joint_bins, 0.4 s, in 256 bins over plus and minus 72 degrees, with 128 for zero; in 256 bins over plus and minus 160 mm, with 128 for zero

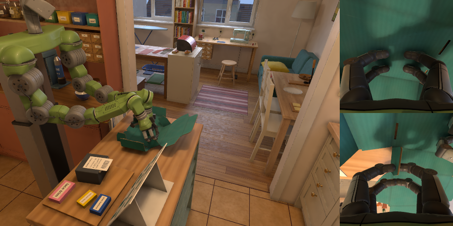R joints -15 7 60 46 29 -106 -46, 657 -68 68, 44 3 -90, -6 100 0, 0, tips 19 -8 128, 18 7 131, -18 5 130, -18 -6 129. L joints -14 13 49 44 46 -128 -26, 588 69 2, 7 -2 -100, -7 100 -3, 28, tips 18 22 130, 18 -22 131, -18 -22 130, -18 23 131. Torso joints 723. Base. Camera 883 -1007 808, -13 85 -51, 98 17 3

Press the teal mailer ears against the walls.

128 126 130 130 128 127 129 0 128 128 128 128 128 128 128 128 128 128 128 128 125 113 152 137 133 111 140 65 129 126 126 128 129 127 128 128 128 128 128 128 128 128 128 128
